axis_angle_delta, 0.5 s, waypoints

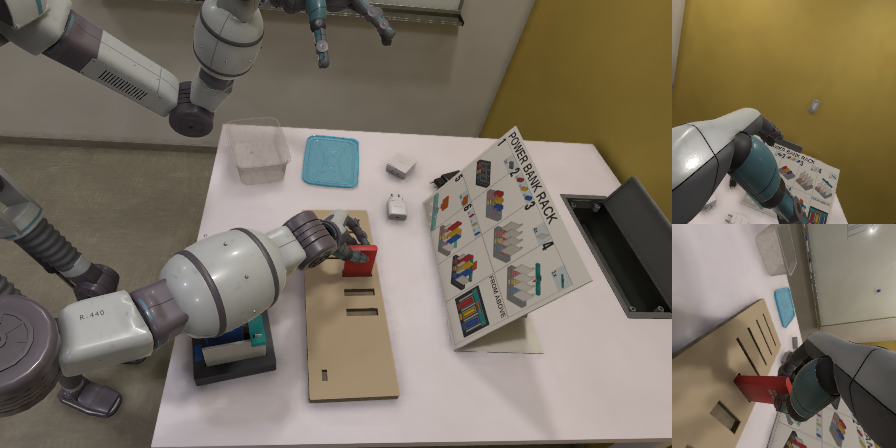R 845 110 109, 65 20 -74, -28 96 1, 12, tips 22 41 153, 34 74 155, 9 74 154. L 752 288 493, 64 -55 -53, -73 -64 -22, 119, tips 21 14 152, 30 -130 154, 6 -130 154. Base. Camera 845 -520 876, -7 67 -74, 97 20 10

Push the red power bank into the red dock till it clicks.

right position: 0.0 0.0 1.2; gripper: 0.0; thumb: 0.2 2.1 -0.7; index: -0.2 -1.1 -0.4; middle: 0.0 -0.9 -0.4
base: 0.0 0.0 0.0
